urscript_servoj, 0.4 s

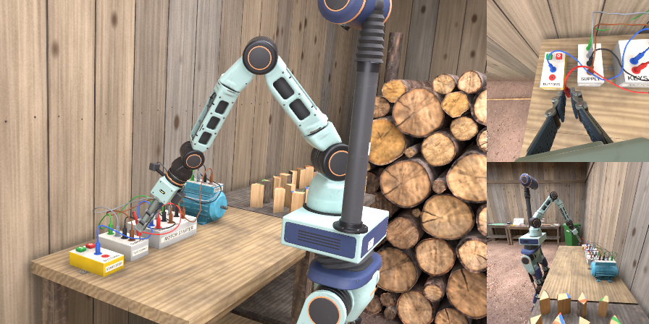R joints -43 35 -20 121 -21 -7 35, 545 214 147, 53 13 -84, 27 -96 2, 13. Torso joints 427. Base. Camera -438 1335 646, 49 -85 -19, -86 -51 6
servoj([-0.7436, 0.6112, -0.3415, 2.1147, -0.3742, -0.1257, 0.6187])
rq_move(231)
set_torso([0.427])
set_base([0.000, 0.000, 0.0000])

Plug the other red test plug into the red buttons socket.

servoj([-1.0110, 0.8090, -0.5332, 2.0055, -0.1015, -0.2907, 0.6004])
rq_move(242)
set_base([0.000, 0.000, 0.0001])
